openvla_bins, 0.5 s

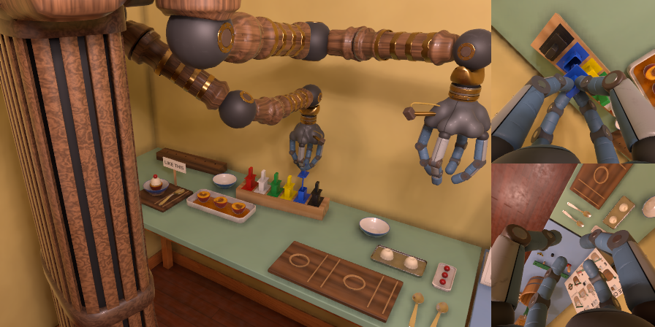R 466 21 959, -1 90 43, 72 -30 63, 55, tips 0 -37 179, 27 0 179, 0 37 179, -27 0 179. L 231 7 1606, -2 90 43, -42 39 -82, 17, tips 0 17 177, 12 0 178, 0 -19 178, -12 0 178. Base. Camera 898, 1 -90 -43

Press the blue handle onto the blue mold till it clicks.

128 128 128 128 128 128 72 128 128 128 128 128 128 128 128 128 128 128 128 128 172 149 127 128 128 2 128 128 128 128 128 128 128 128 128 128 128 128 128 128 128
